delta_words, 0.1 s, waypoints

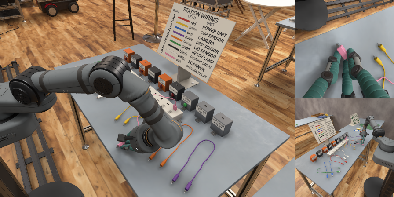R -93 672 554, -53 71 46, -60 -70 38, 17. Base. Camera 694, 0 62 78, 100 0 0

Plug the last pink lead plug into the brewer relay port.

R up 3 tipaway 0 open 20 B500500500
